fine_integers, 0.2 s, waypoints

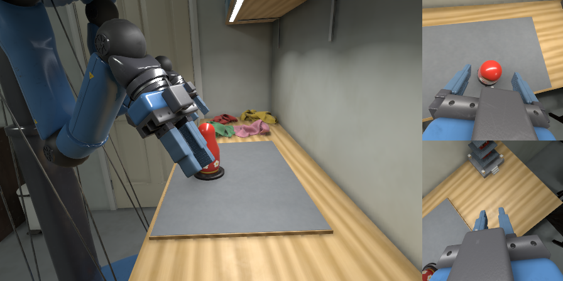R 460 -436 296, 51 -29 -81, -50 -87 0, 28. L 421 111 255, 59 -21 -78, -33 -94 0, 94. Base. Camera 498 -786 449, -4 95 -32, 100 3 -6
45966,-43557,29625,27516,-7299,8886,2771,42122,11098,25479,28259,-4869,9839,9353,0,0,0

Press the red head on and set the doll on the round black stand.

46031,-43577,29585,27518,-7299,8876,2771,41834,11185,25747,28100,-4829,10107,9353,2,-11,-1
